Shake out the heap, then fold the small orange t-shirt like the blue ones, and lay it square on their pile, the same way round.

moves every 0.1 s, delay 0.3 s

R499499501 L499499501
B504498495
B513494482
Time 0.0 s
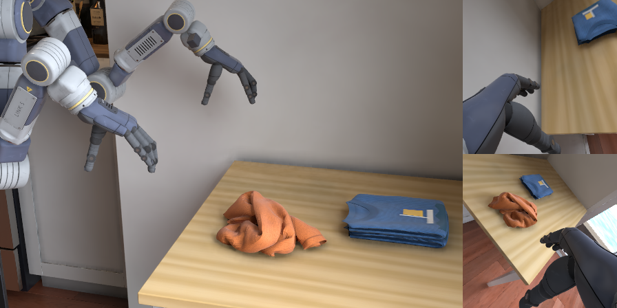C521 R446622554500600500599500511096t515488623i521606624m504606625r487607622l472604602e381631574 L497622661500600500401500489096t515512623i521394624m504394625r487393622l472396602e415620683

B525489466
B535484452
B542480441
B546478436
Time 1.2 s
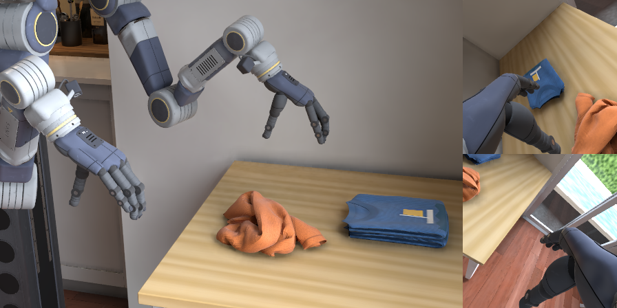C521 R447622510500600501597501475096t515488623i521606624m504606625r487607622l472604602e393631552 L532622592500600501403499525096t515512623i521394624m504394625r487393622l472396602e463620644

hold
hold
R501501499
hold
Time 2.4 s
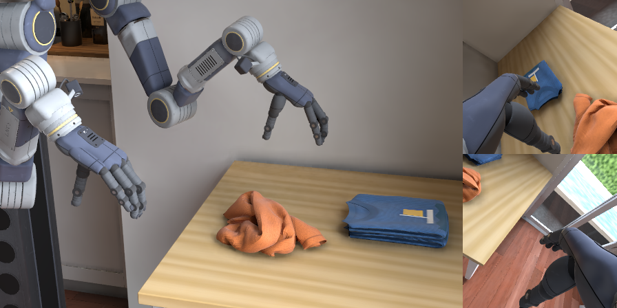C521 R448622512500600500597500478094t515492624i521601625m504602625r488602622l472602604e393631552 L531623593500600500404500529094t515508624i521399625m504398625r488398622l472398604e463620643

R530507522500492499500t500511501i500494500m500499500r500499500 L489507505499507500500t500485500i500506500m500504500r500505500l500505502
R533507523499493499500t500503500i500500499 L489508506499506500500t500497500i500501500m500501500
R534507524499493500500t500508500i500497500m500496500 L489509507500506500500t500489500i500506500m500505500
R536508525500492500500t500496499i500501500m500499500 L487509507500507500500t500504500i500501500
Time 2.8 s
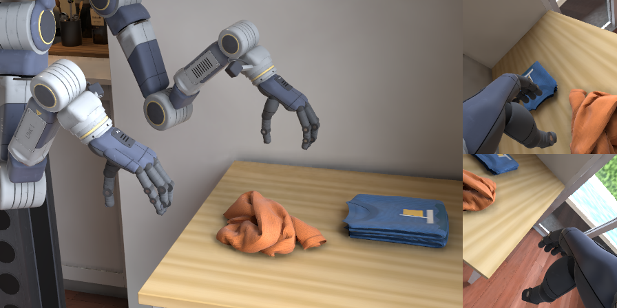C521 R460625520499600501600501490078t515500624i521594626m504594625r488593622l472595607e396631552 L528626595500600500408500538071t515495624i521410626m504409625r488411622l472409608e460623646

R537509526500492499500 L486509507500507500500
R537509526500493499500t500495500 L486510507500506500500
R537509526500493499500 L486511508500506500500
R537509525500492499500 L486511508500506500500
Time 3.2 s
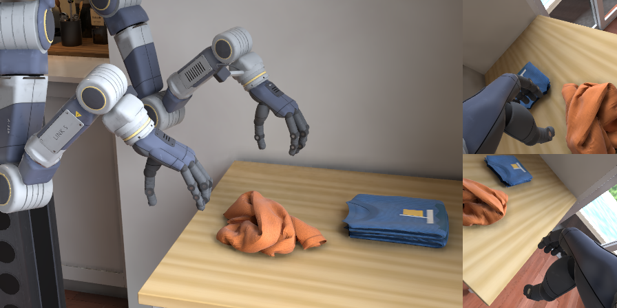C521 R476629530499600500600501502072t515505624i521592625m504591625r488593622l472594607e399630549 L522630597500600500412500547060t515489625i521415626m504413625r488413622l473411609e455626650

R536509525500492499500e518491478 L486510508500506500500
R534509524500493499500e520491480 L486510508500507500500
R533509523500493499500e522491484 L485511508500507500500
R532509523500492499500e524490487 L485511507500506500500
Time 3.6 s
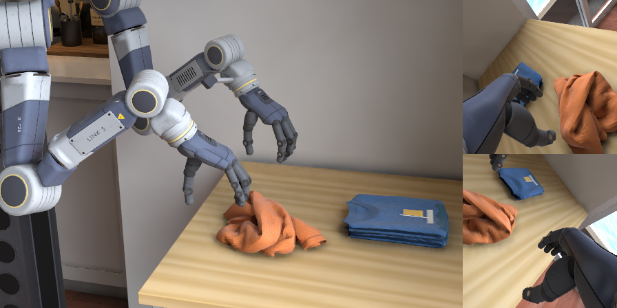C521 R493634542499600500599501514076t515501625i521592625m504592625r488593622l472594607e405628541 L516635600500600500417500555063t515493625i521414626m504414625r488413622l473411609e449629655

R532510523500492499500e525490489 L486510507500506500500
R533511523501492499500 L487510507500507500500
R534511524501492499500 L487510507500507501500
R535512524500492499500 L487509507500506501500
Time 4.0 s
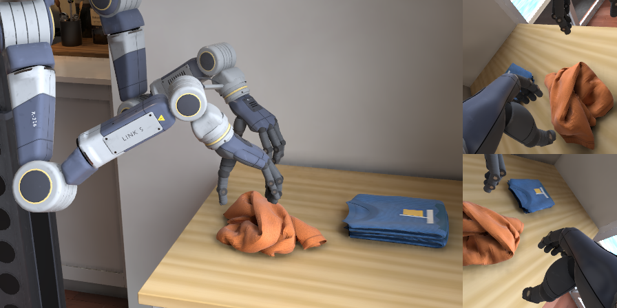C521 R508638552499600499597501526076t515501625i521592625m504592625r488593622l472594607e415624533 L510640603500600500423500564063t515493625i521414626m504414625r488413622l473411609e442631660

R534512524500492499500 L488509507500506500500
R533512523500492499500 L489508506500506500500
R531511521500492499500 L489507505499506500500
R528510519501492499500 L490507505499507500500
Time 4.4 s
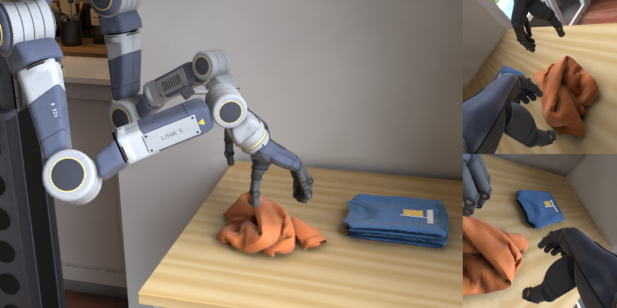C521 R523644563499600500593501538076t515501625i521592625m504592625r488593622l472594607e429618530 L505644606500600500430500571063t515493625i521414626m504414625r488413622l473411609e435632664

R525509518501492499500 L491507505500507500500
R522508515500492499500 L492505504500506500500
R517506511500493499500 L493504503500506500500
R509502506500495499500
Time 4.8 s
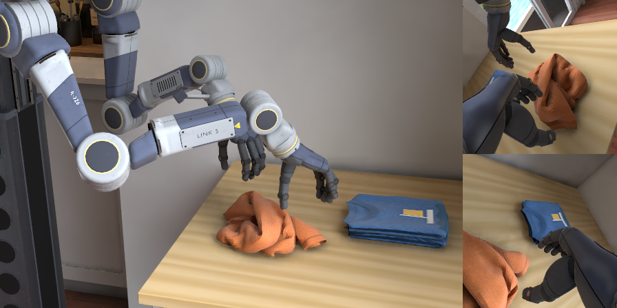C521 R537649573499600500587501549076t515501625i521592625m504592625r488593622l472594607e442612533 L501648608500600499437500578063t515493625i521414626m504414625r488413622l473411609e430633667

L498500501500501500500
hold
hold
hold
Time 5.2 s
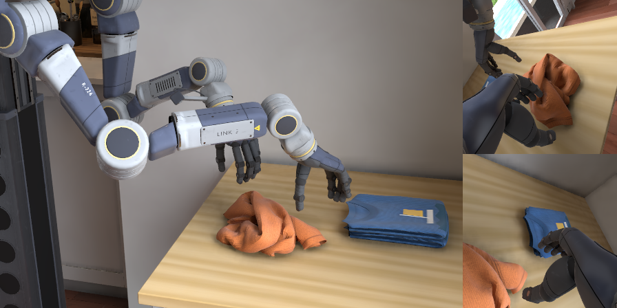C521 R543652577500600499582500557076t515501625i521592625m504592625r488593622l472594607e450608536 L499649609500600500443500582063t515493625i521414626m504414625r488413622l473411609e428633669

hold
hold
R498499501
hold
R498500500
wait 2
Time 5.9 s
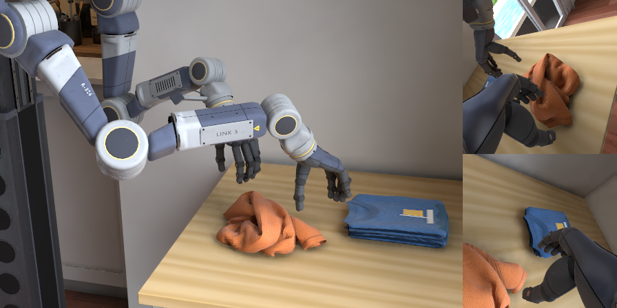C521 R543652577500600500582500557076t515501625i521592625m504592625r488593622l472594607e450608536 L499649609500600500443500582063t515493625i521414626m504414625r488413622l473411609e428633669

R499503500t500502500i500499500m500499500r500498500l500498501 L499505500500504500500t500499500m500501500r500503500l500503500
R499508499500499500500t500508500i500496500m500498500 L499510500500507500500t500490500i500504500m500503500
R500512499500498500500t500502500i500499500m500499500r500498500 L499514500500508500500t500498500i500501500m500501500r500503500
R500513500500498500500t500508500i500495500m500497500 L499517499500508500500t500489499i500506499m500504499
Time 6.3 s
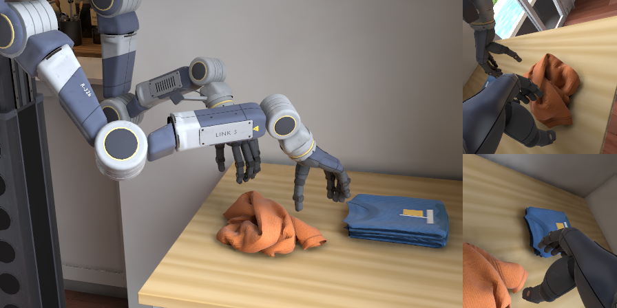C521 R543652577500600500582500557076t515501625i521592625m504592625r488593622l472594607e449608536 L499649609500600500443500582063t515493625i521414626m504414625r488413622l473411609e428633669

R499515500500498500500t500497500i500501500m500499500 L499519499500508500500t500503500i500500499m500501500
R499516499500498500500i500501500 L499519500500508499500t500503500i500499500
R499517499500498500500m500501500e501500501 L499519500500508500500
R499516499e501500501 L499519499500508500500
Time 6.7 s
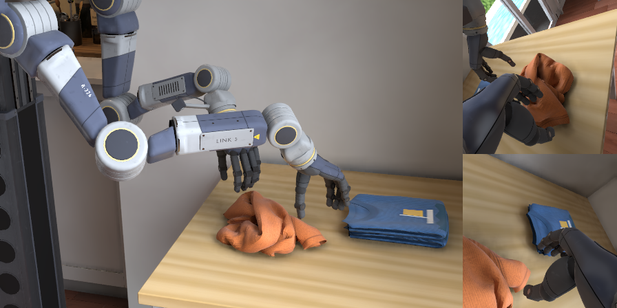C521 R543657576500600500581500559068t515507625i521589625m504590625r488591622l472592608e449609537 L498655609500600500453500588055t515487625i521417625m504416625r488416622l473415609e427633669

R499514499500498499500e501500503 L499516499500508500500
R499513500 L499514500500507500500
R499511500 L499512501500504499500
R499509500500500500500 L499510501
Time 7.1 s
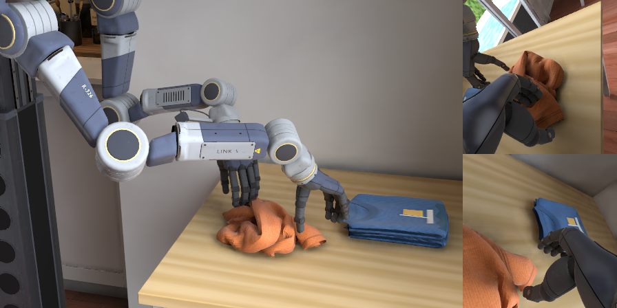C521 R543664576500600500579501561071t515504625i521590626m504590625r488591622l472592608e449609538 L498664608500600500464500593058t515489625i521416625m504416625r488416622l473415609e427633669

R498508500 L499509501
R498508500 L499509500
R499508500 L499508500
R499507500 L499507500
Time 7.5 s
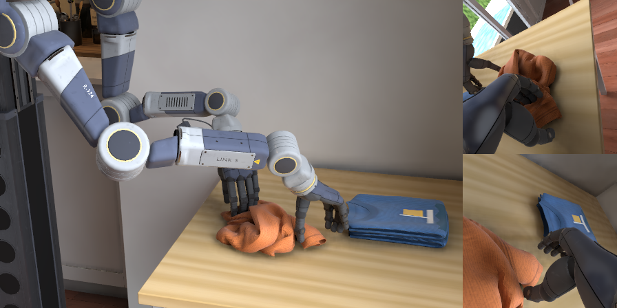C521 R543670576500600500578500562072t515504625i521590626m504590625r488591622l472592608e449610539 L498670608500600500471500596058t515489625i521416625m504416625r488416622l473415609e426632669

R499505500 L499507501i500501500
R499504500 L499508501
R499504500 L499508501501500501500r500499500
L499508502
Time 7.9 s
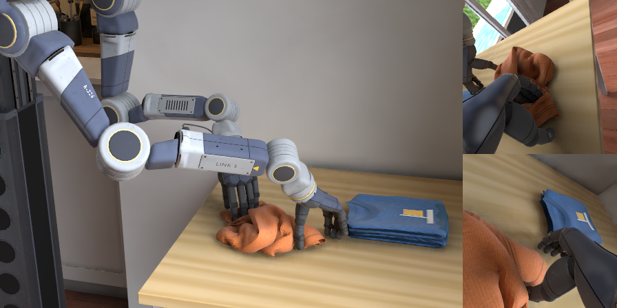C521 R543674575500600500578500562072t515504625i521590626m504590625r488591622l472592608e449610540 L499673608501600499471501596057t515489625i521416625m504417625r488417622l473415609e426632669

hold
Lm500498501
Rm500502501
Lm499498501
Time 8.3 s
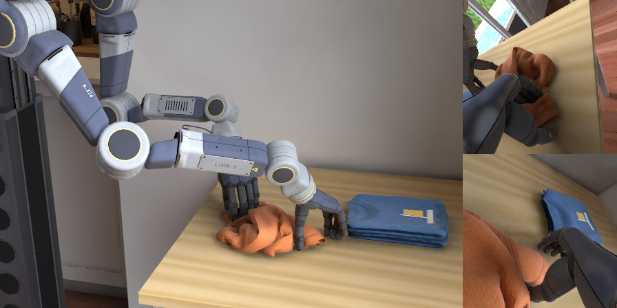C521 R543674576501600500578500562072t515503625i521590625m504590625r488591622l472592608e450610541 L499673608501600498471502596057t515489625i521417625m504418625r488417622l473415609e426632669

hold
Rt500508500i500492500m500495501r500492500l500492501 L498507502t500495500i500505501m500504501r500505500l500504500
R499503500t500511500i500489500m500495500r500489500l500490501 L498506502
R498502500i500495500r500495500l500495500 L499505502i500505500m500505500r500505500l500504500
Rt500504500i500496500m500495500r500496500l500498500 L498505502t500496500i500505500m500505500r500505500l500504500
R498502500t500504500m500495500 L498504503t500496500i500505500m500505500l500504500
Rt500504500m500495500 L498504503i500505500
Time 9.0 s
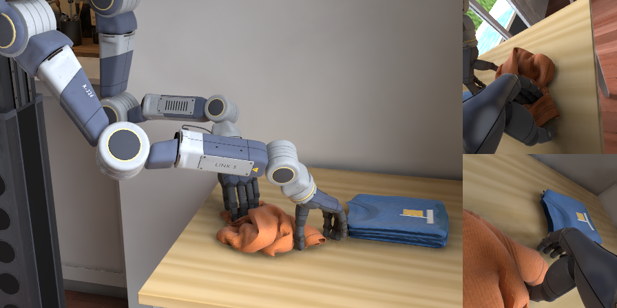C521 R543674576501600500578499562064t515507625i521583626m504588625r488584622l472584610e450610541 L499673608502600497471503596052t515486625i521419626m504419625r488420622l473418609e426632669

Rt500504500i500495500m500495500r500495500l500496500 Lt500496500i500505500m500505500r500505500l500504500
Rt500505500m500495500r500495500 Lt500496500i500506500m500505500r500505500l500504500
Ri500495500m500495500r500495500l500496500 Lt500496500m500505500r500505500l500504500
Rt500505500i500495500m500495500r500495500l500496500 Lt500495500i500506500m500505500r500505500l500504500
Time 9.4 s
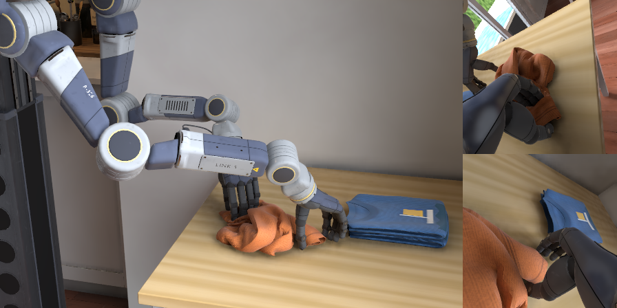C521 R543674575500600500578500562056t515511625i521582626m504582625r488580622l472582609e450610541 L499673608501600498471502596044t515482625i521422626m504424625r488425622l473422609e426632669

Rt500505500i500495500m500495500r500495500l500496500 Lt500495500i500507500m500505500r500505500l500504500
Rt500505500i500494500m500495500r500495500l500496500 Lt500495500m500505500r500505500l500504500
R499502500t500505500i500494500m500495500r500495500l500495500 Lt500495500i500507500m500505500r500505500l500505500
Rt500506500i500494500m500495500r500495500l500495500 Lt500495500i500507500m500505500r500505500l500505500
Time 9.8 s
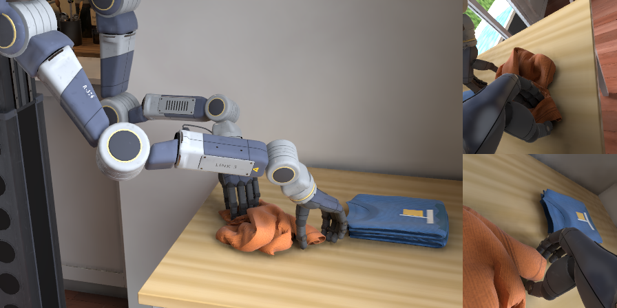C521 R543674575500600500578500562048t515514625i521578626m504575625r488574622l472577609e449610541 L499673608501600498471502596035t515477625i521425626m504429625r488430622l472427609e426632669

Rt500506500i500493500m500495500r500495500l501495500 Lt500495500i500508500m500505500r500505500l500506500
R498502500t500506500i500493500m500495500r500495500l501495500 Lt500495500i500508499m500505500r500506500l500506500
Rt500506499i500492499m500495500r500495500l500495500 Lt500495500i500509499m500505500r500506500l500506500
Rt500506500i500492499m500495500r500495500l500495500 Lt500494500i500502499m500505500r500506500l500506500
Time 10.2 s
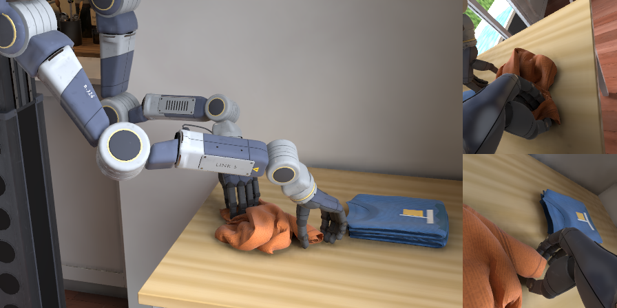C521 R543674576500600500578500562040t515517625i521574626m504570625r488568622l472572609e450610541 L499673608501600498471502596025t515472625i521430626m504433625r488435622l472432610e426632669

Rt500506500i500493499m500495500r500495500l500494500 Lt500494500m500505500r500506500l500506500
Ri500495500m500495500r500495500l500494500 Lt500493500m500505500r500506499l500506500
Rt500507500i500496500m500495500r500495500l500494500 Lt500493499m500506500r500506499l501506500
Rt500507499i500496500m500495500r500494500l500494500 Lt500492499m500506500r500506500l501506500
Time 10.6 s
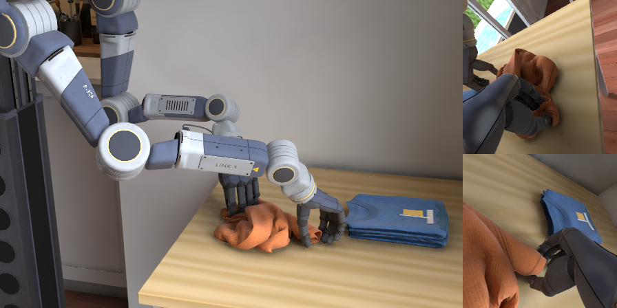C521 R543674576500600500578500562025t515524624i521566625m504563625r488561622l472565609e449610541 L499673608501600499471502596012t515466625i521438626m504440625r488443622l472441610e426632669

Rt500509499i500495500m500495500r500494500l500494500 Lt500493499m500506499r500505500
Rt500508499i500495500m500495500r500494500l500494500 Lm500501499
Rt500507500i500495500m500495500r500494500l500494500 Lm500502499r500496499l500498500
Rt500507500i500495500m500495500 Lt501486495i500505499m501506498l500495499
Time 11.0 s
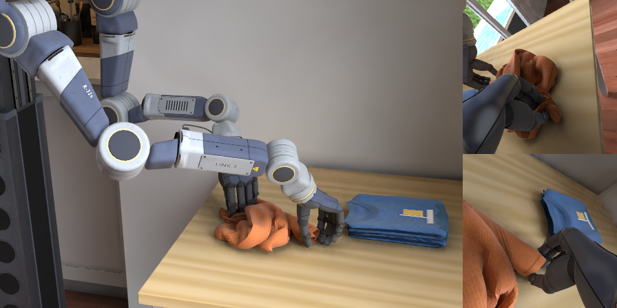C521 R543674575500600500578500562017t515527625i521560625m504557625r488556622l472558610e450610541 L499673608501600499471501596004t516460625i521437625m504444626r488449622l472447610e426632669

Rt500508500i500495500m500495500 Lt502476489i500511497m501509497
Rt500509499i500494499 Lt503470484i500515495m501511495l500497500
Rt500510499i500494499
Rt501510499
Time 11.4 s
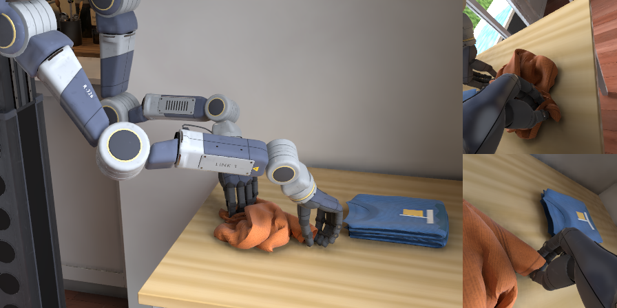C521 R543674575500600500578500562004t515533625i521554626m504550626r488548622l472550610e450610541 L499673608501600499471501596002t516458625i521437625m504445626r488449621l473448609e426632669

Rt501510499
Rt501512496i499494498m500498499
Rt502524491i498487495m500495497
Rt504536485i497482492m501492495
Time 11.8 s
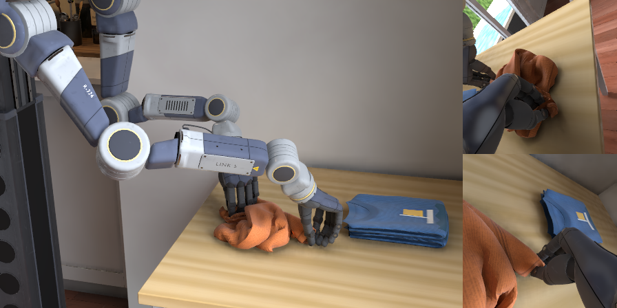C521 R543673575500600500578500562000t514537626i522551626m504547626r488547622l472549610e450610541 L499673608501600499471501596000t516456624i521439625m504444626r488448621l473445609e426632669

Rt505538483i497481491
Rm500493496
hold
hold
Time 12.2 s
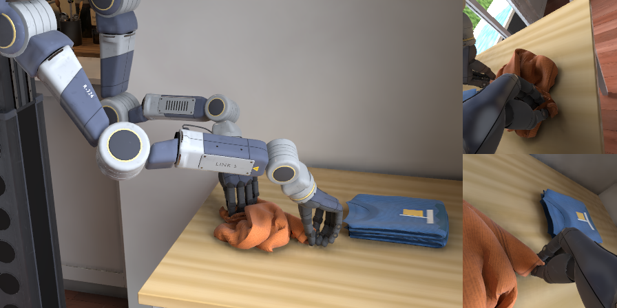C521 R543673575500600500578500562000t514539626i522550626m505545625r488547622l472549610e450610541 L499673608501600499471501596000t516456624i521439625m504444626r488448621l473445609e426632669

hold
hold
hold
hold
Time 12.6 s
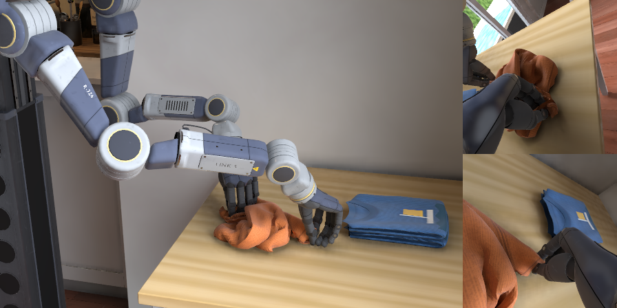C521 R543674575500600500578500562000t514543625i523551626m503544624r488547622l472549610e450610541 L499673608501600499471501596000t516456624i521439625m504444626r488448621l473445609e426632669

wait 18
R498498500 L498500502
R497493499500501500500 L499495502501499501500
R497486499 L500489502
R496482499500501500500 L500484501500498500500
R496481499500501500500t505532485 L500481502500498500500
R495480499500501500500 L501480502500498500500
R495479499500501500500 L502480502500498500500
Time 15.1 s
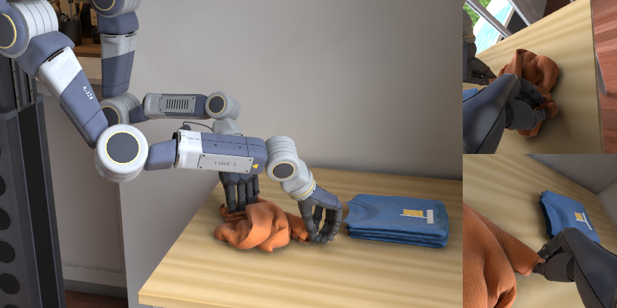C521 R542671575500600500579500562000t513543625i523551626m503545624r488547622l472549610e448611539 L499671609500600500470500595000t516456624i521440625m504444626r487447621l473445609e426632669

R495479498500502500500 L501480502500498500500
R494478497500503500500 L502479502500497500500
R491477497500503500500 L503477503500496500500
R488475497500504500500e494499490 L505475503500495500500
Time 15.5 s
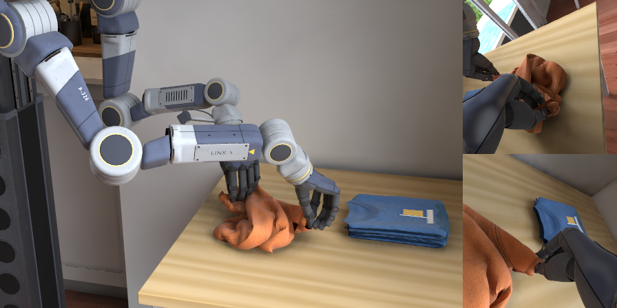C521 R540662574500600500580500560000t513544625i524552626m503545624r488547622l472549610e446611537 L499662609500600500467500594000t516456624i521440625m504444626r487447621l473445609e428632668

R486473496500504500500 L506473504500495500500
R485471495500504500500 L508471505500495500500
R483470495500504501500 L509470506500495500500
R481469494500504501500 L509469506500495500500
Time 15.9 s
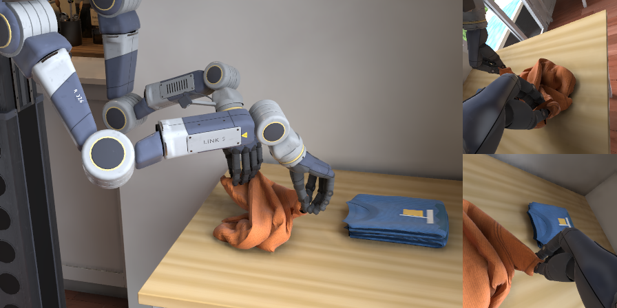C521 R538653573500600500582500557000t513544625i524552626m503545624r488547622l472549610e444611533 L501653610500600500462500593000t516456624i521440625m504444626r487447621l473445609e431632667

R480468494500504500500 L509469506500495500500
R479468494500504500500 L510468507501495500500
R479469494500504501500 L511468507501495500500
R479469494500504501500e497495490 L512469507500495500500
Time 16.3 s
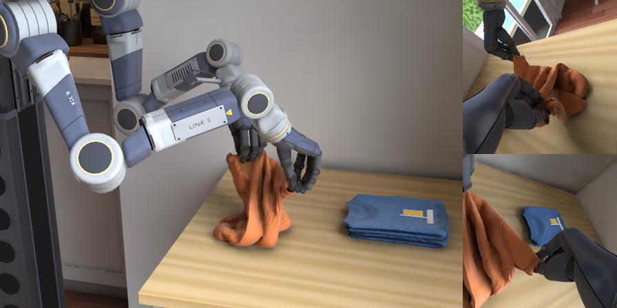C521 R530639570500600500586500551000t513544625i524552626m503545624r488547622l472549610e440612529 L505639613500600500454501589000t516456624i521440625m504444626r487447621l473445609e439632663

R479470494500504500500e498494489 L511470507500495500500
R480472494500504500500 L510472506500495500500
R481473495500504501500 L509473506500495500500
R483475495500505501500 L508475506500495500500
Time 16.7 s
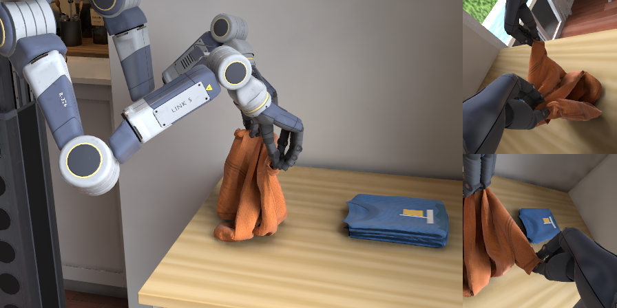C521 R521625567500600500589500545000t513544625i524552626m503545624r488547622l472549610e437611526 L511625616500600500447500585000t516456624i521440625m504444626r487447621l473445609e451629659

R484479496500504500500 L507478505500495500500
R487482496500504500500 L506482505500495500500
R490485497500504501500 L505486504500495500500
R494491499 L503492503
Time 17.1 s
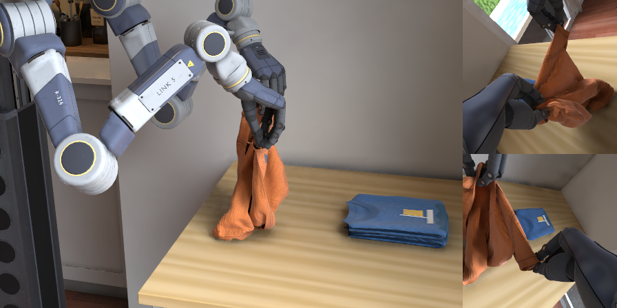C521 R513614565500600500592500540000t513544625i524552626m503545624r488547622l472549610e437609522 L514614618500600500442500581000t516456624i521440625m504444626r487447621l473445609e462624655

L500497501
hold
hold
hold
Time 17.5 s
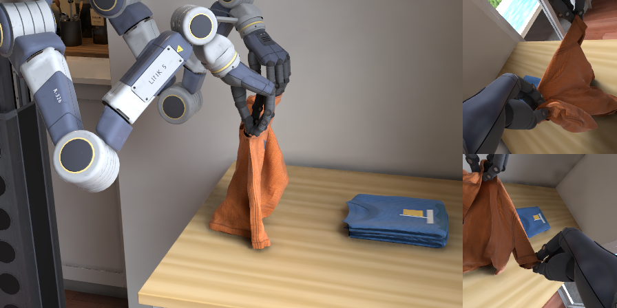C521 R508607563500600500594500534000t513544625i524552626m503545624r488547622l472549610e437607521 L517607619500600500436500577000t516456624i521440625m504444626r487446622l473445609e467621653

hold
R498500500 L499500501
R497504499500501499500 L498504500500499500500
R495508497500502499500 L496508498500498500500
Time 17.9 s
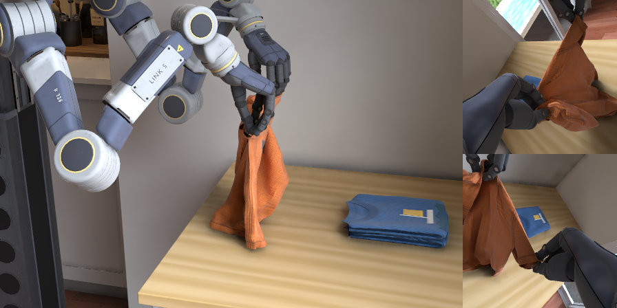C521 R508607563500600500594500534000t513544625i524552626m503545624r488547622l472549610e437607521 L517607619500600500436500577000t516456624i521440625m504444626r487446622l473445609e467621653

R492512496500502500500 L494511497500498500500
R490514495500502500500 L493514496500498500500
R490516495500502500500 L492517495500497500500
R490517495 L492518494
